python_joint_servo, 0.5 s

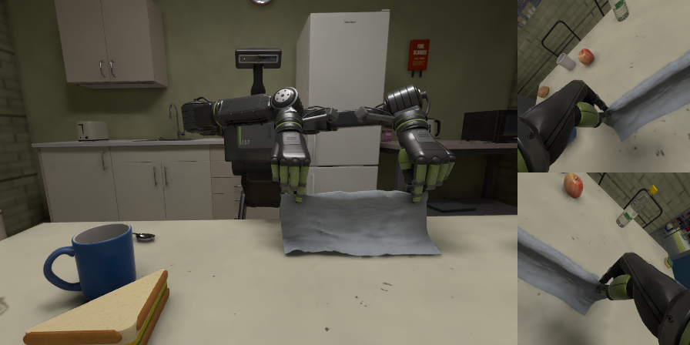R joints 92 -8 -87 60 -124 79 -112, 582 131 850, -1 0 -100, 100 4 -1, 0, tips 15 39 126, 16 52 126, 6 44 63, -10 41 57, -22 41 51. L joints 95 64 -91 92 73 -62 33, 569 368 851, -1 0 -100, -100 -3 1, 0, tips 15 -41 125, 16 -55 127, 6 -45 63, -10 -42 56, -22 -42 51. Torso joints 262. Camera 1056 93 989, -98 -9 -18, -9 100 -2
right.servo_j([1.599, -0.143, -1.513, 1.048, -2.158, 1.375, -1.949])
right.gripper.move(0.000)
right.move_thumb(0.015, 0.039, 0.126)
right.move_index(0.016, 0.052, 0.126)
right.move_middle(0.006, 0.044, 0.063)
right.move_ring(-0.010, 0.041, 0.057)
right.move_little(-0.022, 0.041, 0.051)
left.servo_j([1.653, 1.120, -1.591, 1.599, 1.277, -1.076, 0.584])
left.gripper.move(0.000)
left.move_thumb(0.015, -0.041, 0.125)
left.move_index(0.016, -0.055, 0.127)
left.move_middle(0.006, -0.045, 0.063)
left.move_ring(-0.010, -0.042, 0.056)
left.move_little(-0.022, -0.042, 0.051)
torso.move(0.262)

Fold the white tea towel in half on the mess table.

right.servo_j([1.690, -0.051, -1.521, 1.375, -2.031, 1.521, -1.770])
right.move_thumb(0.017, 0.061, 0.118)
right.move_index(0.020, 0.032, 0.117)
right.move_ring(-0.011, 0.043, 0.056)
right.move_little(-0.021, 0.041, 0.051)
left.servo_j([1.719, 1.293, -1.540, 1.884, 1.312, -1.263, 0.675])
left.move_thumb(0.017, -0.061, 0.117)
left.move_index(0.020, -0.034, 0.118)
left.move_middle(0.006, -0.044, 0.063)
left.move_ring(-0.011, -0.042, 0.056)
left.move_little(-0.021, -0.041, 0.051)
torso.move(0.263)
